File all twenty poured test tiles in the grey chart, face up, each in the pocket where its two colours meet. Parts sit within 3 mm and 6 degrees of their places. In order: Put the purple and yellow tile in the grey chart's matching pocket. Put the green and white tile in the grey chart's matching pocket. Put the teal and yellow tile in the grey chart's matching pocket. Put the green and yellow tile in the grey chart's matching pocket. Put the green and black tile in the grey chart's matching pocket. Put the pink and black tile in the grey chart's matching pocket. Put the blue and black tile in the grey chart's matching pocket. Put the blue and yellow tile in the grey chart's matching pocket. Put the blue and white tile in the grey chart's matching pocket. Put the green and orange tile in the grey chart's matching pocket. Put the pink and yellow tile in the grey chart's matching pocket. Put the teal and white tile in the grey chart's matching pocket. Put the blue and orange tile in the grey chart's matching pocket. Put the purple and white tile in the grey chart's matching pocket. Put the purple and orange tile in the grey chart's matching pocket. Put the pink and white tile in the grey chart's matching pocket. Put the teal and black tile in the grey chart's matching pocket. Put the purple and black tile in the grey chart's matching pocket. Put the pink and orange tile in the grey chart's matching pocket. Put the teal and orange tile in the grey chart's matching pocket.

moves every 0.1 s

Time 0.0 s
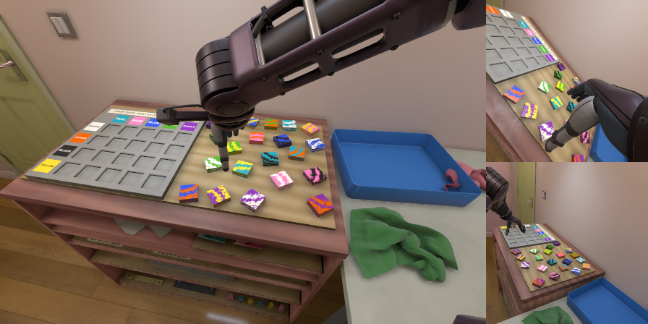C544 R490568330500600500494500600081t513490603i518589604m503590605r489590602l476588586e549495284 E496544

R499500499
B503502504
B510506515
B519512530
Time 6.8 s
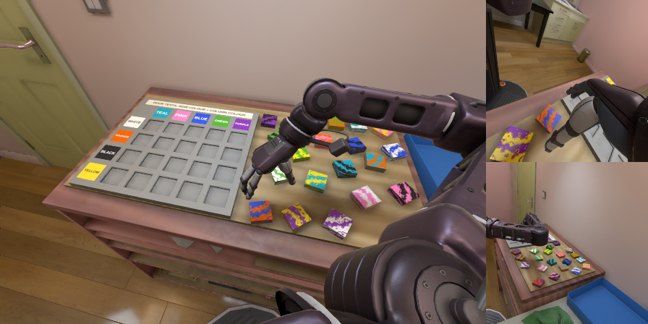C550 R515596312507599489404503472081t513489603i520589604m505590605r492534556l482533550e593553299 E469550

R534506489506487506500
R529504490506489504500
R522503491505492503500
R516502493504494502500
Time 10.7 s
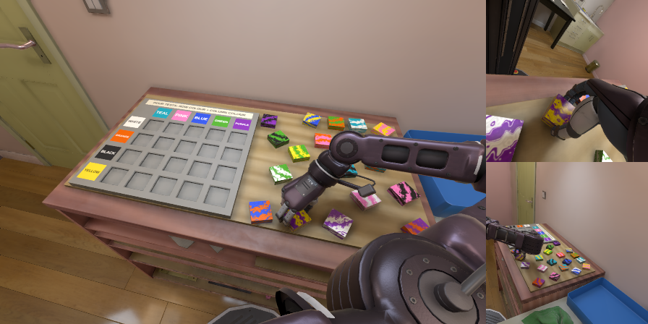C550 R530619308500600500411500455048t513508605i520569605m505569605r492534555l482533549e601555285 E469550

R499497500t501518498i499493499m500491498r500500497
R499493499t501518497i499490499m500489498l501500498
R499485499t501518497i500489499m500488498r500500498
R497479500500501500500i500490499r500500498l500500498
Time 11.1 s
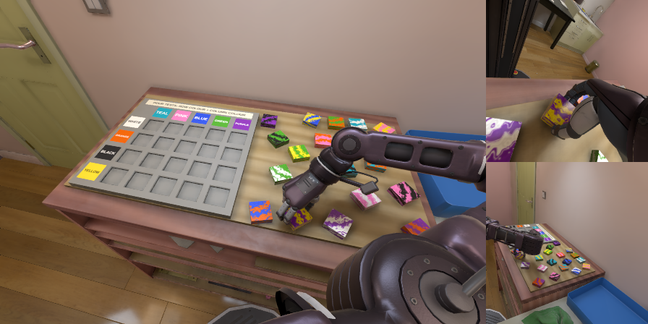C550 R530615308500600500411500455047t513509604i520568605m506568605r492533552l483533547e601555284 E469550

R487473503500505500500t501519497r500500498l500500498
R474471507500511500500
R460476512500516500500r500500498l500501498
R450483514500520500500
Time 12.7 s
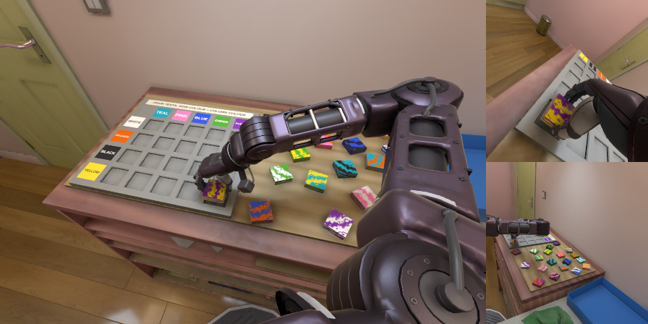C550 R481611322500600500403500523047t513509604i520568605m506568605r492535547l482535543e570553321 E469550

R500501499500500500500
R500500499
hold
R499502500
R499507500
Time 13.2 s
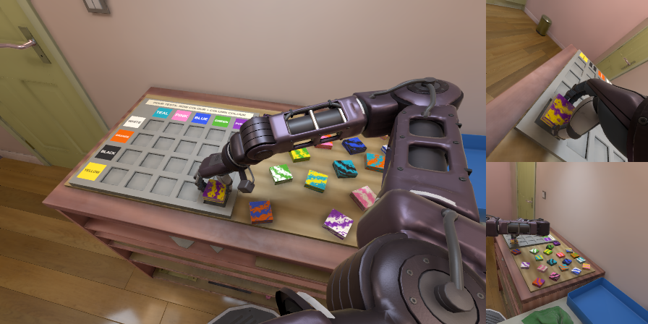C550 R482611322500600500403500523047t513509604i520568605m506568605r492535547l482535543e570553321 E469550

R499511500500499500500
R499510500
R500508500
R499506499
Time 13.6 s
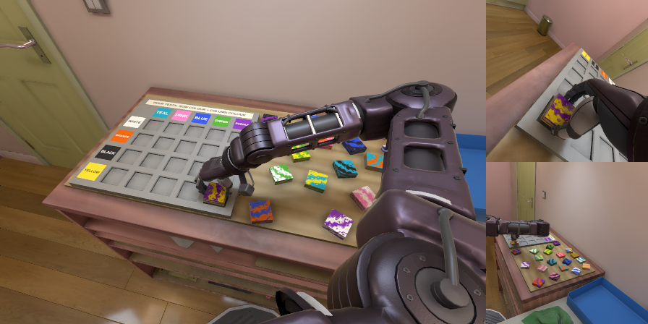C550 R482615323500600500402500522047t513509604i520568605m506568605r492535547l482535543e569555321 E469550

R499504499
hold
hold
hold
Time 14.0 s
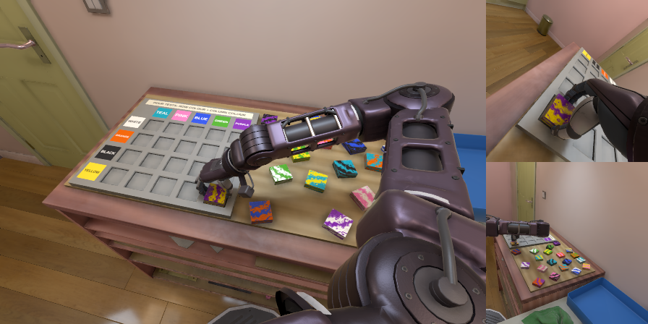C550 R481616323500600500402500522047t513508604i520568605m506567605r492535547l482535543e569555321 E469550

R499501499t501515498i499494499m499492498r499501500
Rt500505500i500498500m500497500r500501500
R500501499t500499500i500501500m500501500r500499500
Rt500497500i500503500m500504500r500499500
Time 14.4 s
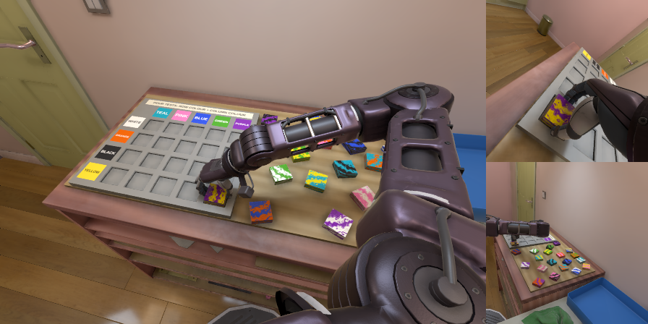C550 R481616323500600500402499522049t513507604i520568605m506568605r492536547l482535543e569556321 E469550

R500500499t500496500i500505500m500506500
R499497499t500494500i500508500m500509500r500500503l500498502
R499489499t500497500i500506500m500509500r500499503l500499502
R501481500i500503500m500505500r500499506l501498505
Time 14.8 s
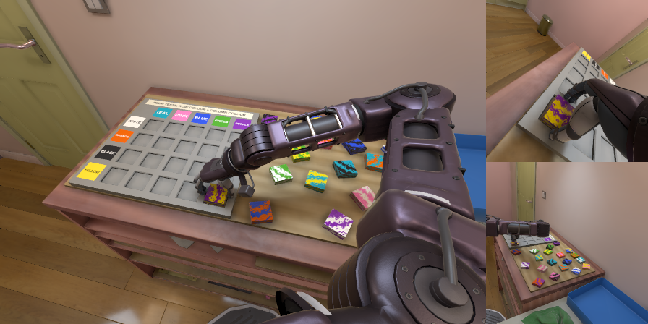C550 R482615322500600500402500522062t513501604i520576605m506576605r492534549l482534544e569555321 E469550

R509476504500497499500t500501500m499500500l500499503
R521475508500494499500m500498500l501498503
R534480514500490500500r500500502l500499502
R542486517500487500500r500500502
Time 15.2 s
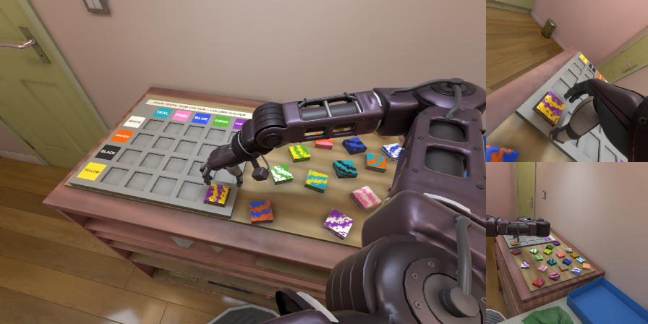C550 R489606325500600500401500515061t513502604i520576605m505576605r492534554l482532548e577552316 E469550

R547493519500485500500
R548497520500484500500l500500501
R548502520500485500500
R547505519500485500500l501501501
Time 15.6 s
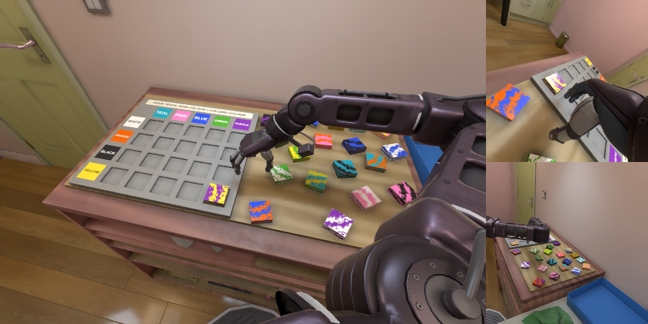C550 R507604333500600500400500496061t513502604i520576605m505576605r492534555l482532549e588553305 E469550

R542508517500487499500
R535510515500488499500
R526513511500491499500
R518514507500494500500
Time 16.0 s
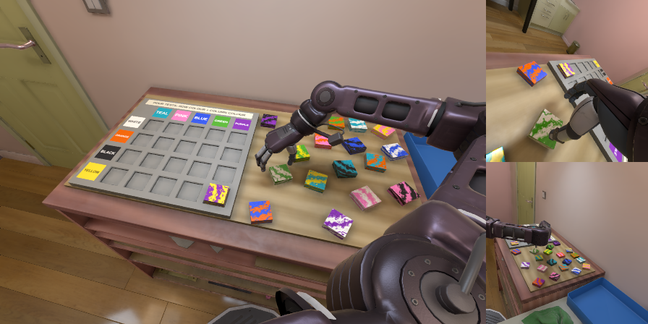C550 R522608339500600500402500480061t513502604i520576605m505576605r492534555l483533550e591553302 E469550

R510512504501497500500
R505508502
R501504500500499499500
hold
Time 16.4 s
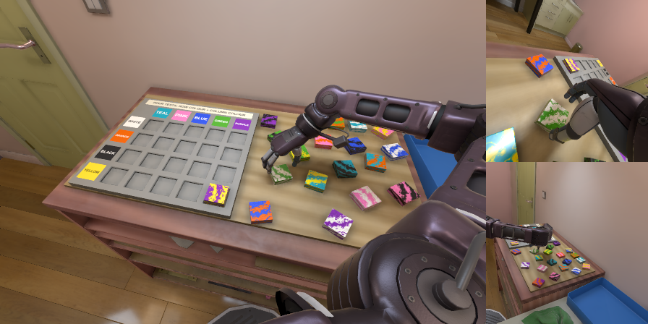C550 R525612340500600500403500477061t513502604i520576605m505576605r492534555l483533550e591554302 E469550

hold
hold
R499507499
R499514499
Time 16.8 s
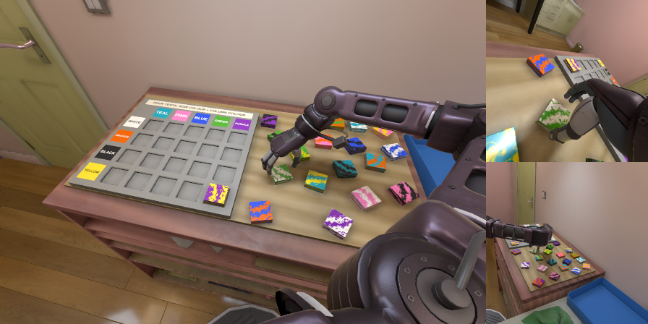C550 R525614340500600500403500477061t513502604i520576605m505576605r492534555l483533550e591554302 E469550

R500517499
R500514500
R500508500
hold
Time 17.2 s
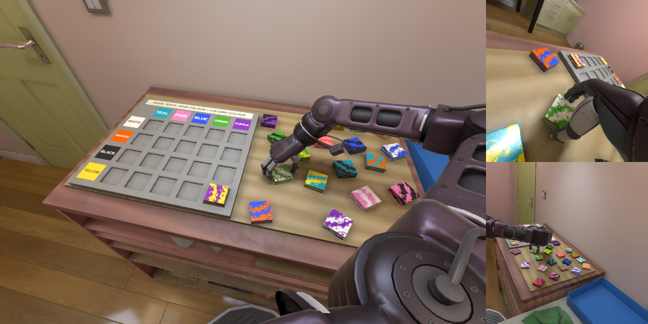C550 R525618340500600500403500477061t513502604i520576605m505576605r492534555l483533550e590555303 E469550

R499500499501500500500
hold
hold
hold
Rt500512500i500488500m500488500
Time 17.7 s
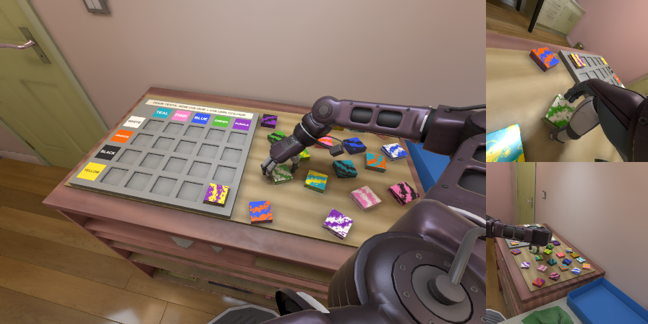C550 R525618340500600500403500477061t513502604i520576605m505576605r492534555l483533550e590555303 E469550

R499501500
Rt499512500i500488500m500488500
R499501499t500502500i499500500m500499500
Rt500510500i499497500m500497499r500500499l500500499
Rt501518498i499494499m499494498r500500497l500500498
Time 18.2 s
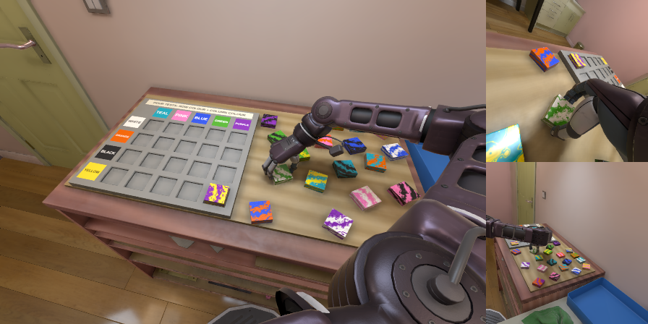C550 R525619340500600500403500477049t513508605i520569606m506569606r492534555l483533550e590555303 E469550

R500497500t501520497i500492499m499492498
R499493500i499491499m500491498l500500498
R499485499i499490499m500490498r500500498l500500498
R497478500500501500500r500500498
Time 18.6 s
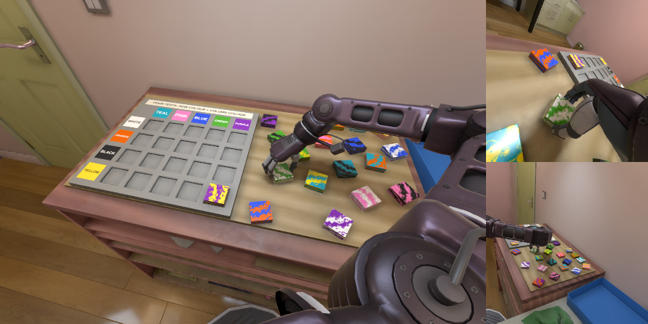C550 R525616340500600500403500477047t513509605i520569605m505569605r492534552l482533547e590554302 E469550

R489473507500503500500r500500498l501500498
R478473516500505500500
R467478526500508500500r500500498l500501498
R459484532500511500500
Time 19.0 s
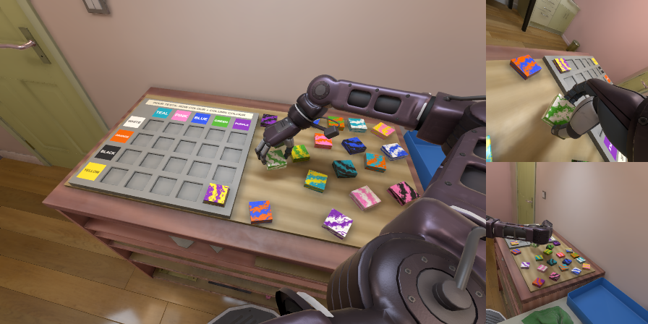C550 R518607346500600500401500483047t513509605i520569605m505569605r492533550l483533545e587553307 E469550

R454489535500512500500
R453493536500512500500r500501499l500501498
R454497536500512500500
R454499537501513500500
